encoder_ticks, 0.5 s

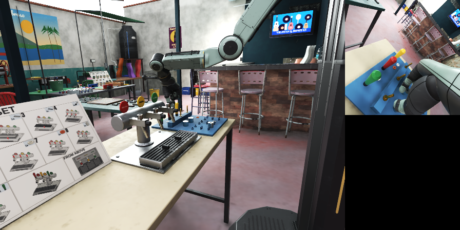R joints -1 28 61 -34 -99 89, 617 -105 917, -16 5 -99, -6 -100 -4, 9, tips 20 36 149, 21 77 151, 8 52 90, -14 48 80. Torso joints 824. Base. Camera 261 948 1149, 31 -92 -25, -95 -31 -4
2039,2362,2745,1656,923,3057,9,20,36,149,21,77,151,8,52,90,-14,48,80,824,0,0,2048

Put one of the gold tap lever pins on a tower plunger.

2040,2383,2666,1635,969,3083,9,20,36,149,21,77,151,7,52,89,-14,48,80,824,0,0,2048
